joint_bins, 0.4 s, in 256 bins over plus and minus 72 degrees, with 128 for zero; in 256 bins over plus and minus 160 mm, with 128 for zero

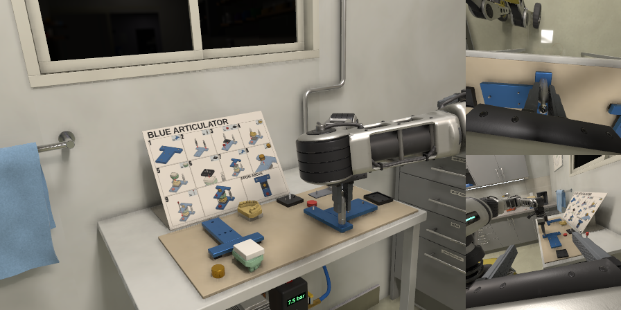R joints 22 26 8 124 -69 89 -37, 341 -116 269, 0 99 -15, 100 1 6, 110. L joints 66 81 -72 130 -97 88 -134, 319 311 73, 0 0 -100, 4 100 0, 17. Torso joints 441. Base. Camera -372 860 474, 90 -34 -28, -38 -92 -8

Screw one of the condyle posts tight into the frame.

128 128 128 128 128 128 128 255 127 128 129 128 128 128 80 74 128 128 128 128
